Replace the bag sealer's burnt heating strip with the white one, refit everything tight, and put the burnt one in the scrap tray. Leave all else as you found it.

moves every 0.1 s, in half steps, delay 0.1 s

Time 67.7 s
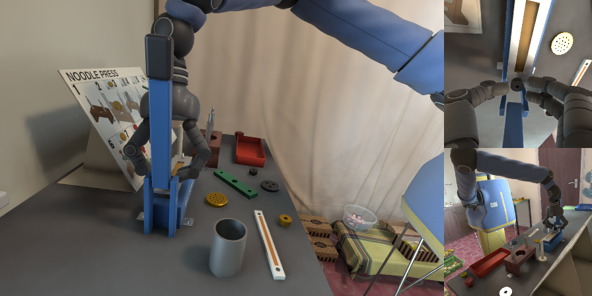C521 R483558347504597476600496503027t500474659i515524660m485524661e547443450

R500500500500532500500
R502502499502534499500
R501502498502534501500
R501500498501532502500
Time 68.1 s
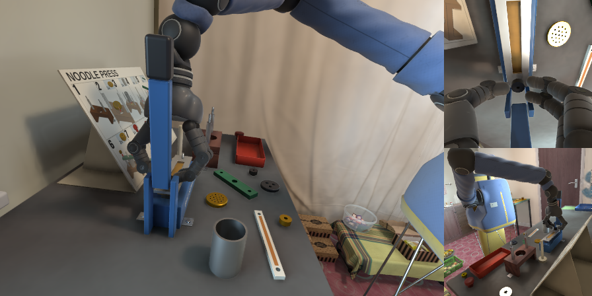C521 R483559347499597476598496479027t500474659i515524660m485524661e547446453

R501500498500532500500
R501500498500526500500
hold
hold
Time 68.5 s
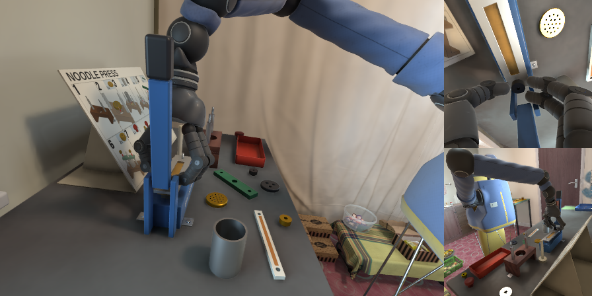C521 R482559347493597476592497460027t500474659i515524660m485524661e547448455

hold
Rt500506500i500495500m500494499
hold
Ri500495500
Rt500503500i500495500m500495500
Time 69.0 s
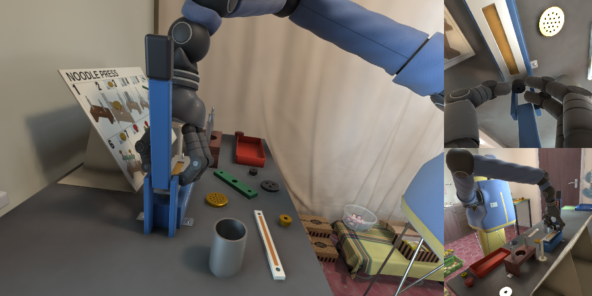C521 R482559347493597476592497460020t500478659i515521660m485521660e547448455

Rt500498500i500495500m500495500
Ri500495500m500501500
Rt500501498i500500499m500499499
Rt500504498i500500499m500499499
